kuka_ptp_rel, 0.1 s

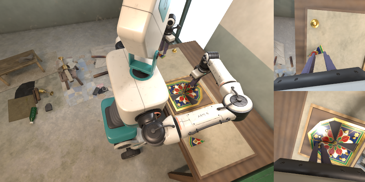R joints 106 6 -104 81 -76 78 -28, 481 32 82, 8 3 -100, -98 -19 -8, 11. L joints 92 76 -85 107 93 -96 44, 410 401 80, 0 -1 -100, 22 -97 1, 35. Torso joints 276. Base. Camera -64 -324 795, 18 49 -85, 96 -29 3

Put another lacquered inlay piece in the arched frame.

R: PTP_REL {A1 -0.30, A2 -0.22, A3 -0.44, A4 -0.04, A5 -0.21, A6 -0.71, A7 -0.71}
R: GRIP(0.3)
L: PTP_REL {A1 -0.37, A2 0.31, A3 -0.21, A4 -0.03, A5 -0.29, A6 0.58, A7 -0.13}
